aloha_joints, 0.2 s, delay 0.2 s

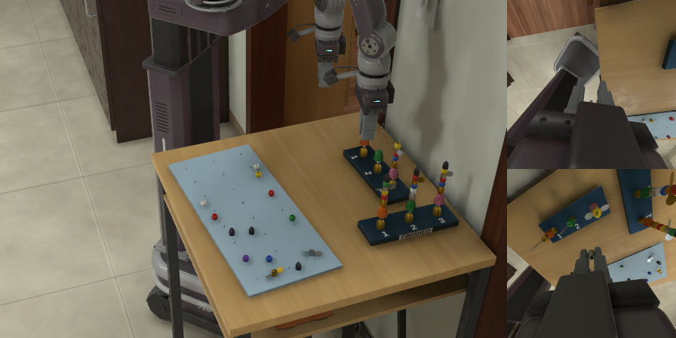R joints 5 41 28 88 -1 22 -37, 462 -229 962, 1 -1 -100, 54 -84 1, 14. L joints -40 22 65 92 4 1 64, 256 23 907, -1 1 -100, 48 -88 -1, 26. Torso joints 857. Camera 889 -1619 1937, -36 71 -60, 89 46 1
[-0.701, 0.384, 1.135, 1.614, 0.078, 0.019, 1.119, 0.28, 0.095, 0.717, 0.497, 1.534, -0.021, 0.385, -0.651, 0.15, 0.857]

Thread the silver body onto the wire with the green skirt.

[-0.701, 0.383, 1.136, 1.612, 0.080, 0.019, 1.118, 0.28, -0.050, 0.687, 0.458, 1.519, 0.001, 0.472, -0.545, 0.11, 0.857]
